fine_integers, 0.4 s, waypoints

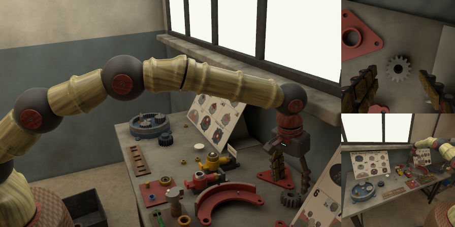R 716 -493 886, 16 -1 -99, -13 -99 -1, 74. Camera 21 -829 1432, 57 73 -39, 76 -64 -8
71566,-49278,88638,31224,-2094,2578,7377

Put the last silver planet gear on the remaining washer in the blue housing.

72104,-49324,83890,31187,-2098,2598,7380
